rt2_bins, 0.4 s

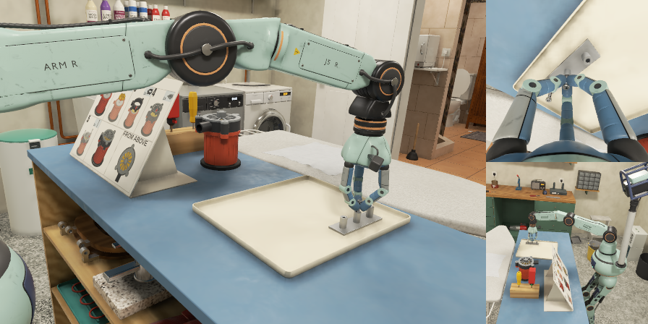R 663 -245 51, 1 0 -100, -19 98 -1, 1, tips 0 -10 146, 6 3 146, -7 4 146. Base. Camera 2 -598 358, 65 70 -31, 74 -67 4

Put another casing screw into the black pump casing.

0 128 128 132 128 128 128 255 128 128 128 129 129 129 127 129 129 128 128 128
